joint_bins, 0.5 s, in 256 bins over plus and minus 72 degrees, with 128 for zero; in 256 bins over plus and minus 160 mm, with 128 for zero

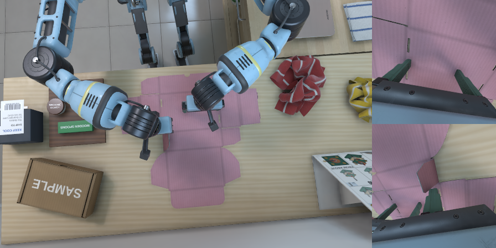R joints 124 22 -84 74 -84 88 -119, 603 -82 57, 3 20 -98, -12 -97 -20, 0. L joints 130 19 -99 84 -81 85 -124, 552 69 15, 0 0 -100, -13 -99 0, 110. Torso joints 363. Base. Camera 695 -34 860, -12 4 -99, 21 98 2

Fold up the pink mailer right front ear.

134 149 125 176 131 136 155 0 128 128 128 128 128 128 128 255 129 128 128 128
